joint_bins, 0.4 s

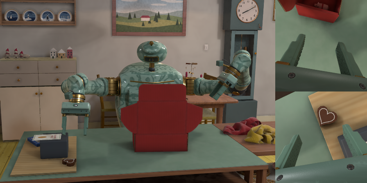R joints 114 46 -82 59 107 -96 51, 721 -418 125, 43 -8 -90, -16 -99 1, 74. L joints 112 40 -58 72 163 -132 -3, 586 222 233, -3 -59 -81, -100 8 -2, 56. Torso joints 167. Base. Camera 2117 -384 545, -97 16 -18, 16 99 1

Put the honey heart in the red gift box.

104 125 132 113 111 161 107 172 128 128 128 128 128 128 128 130 128 128 128 128
